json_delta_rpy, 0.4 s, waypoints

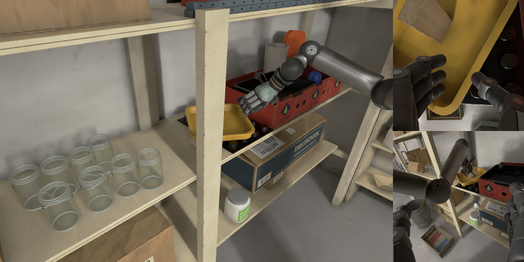R 484 -60 1351, -2 99 -17, 99 -1 -13, 126, tips 0 -75 145, 23 74 147, 0 74 147, -23 74 147. L 543 583 1102, 20 54 -82, 58 -74 -34, 34, tips 0 27 145, 23 -25 147, 0 -25 147, -23 -25 147. Camera -403 717 1568, 85 8 -52, 8 -100 -1

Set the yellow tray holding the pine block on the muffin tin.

{"right": {"position": {"x": 0.1, "y": -0.2, "z": 0.2}, "rotation": {"roll": 0.0, "pitch": -0.1, "yaw": 0.0}}, "left": {"position": {"x": -54.2, "y": 12.0, "z": 18.9}, "rotation": {"roll": -11.2, "pitch": -11.2, "yaw": 20.5}, "thumb": {"thumb_x": 0.0, "thumb_y": -0.3, "thumb_z": 0.0}, "index": {"index_x": 0.0, "index_y": -0.1, "index_z": -0.1}, "middle": {"middle_x": 0.0, "middle_y": -0.1, "middle_z": -0.1}, "ring": {"ring_x": 0.0, "ring_y": -0.1, "ring_z": -0.1}}}
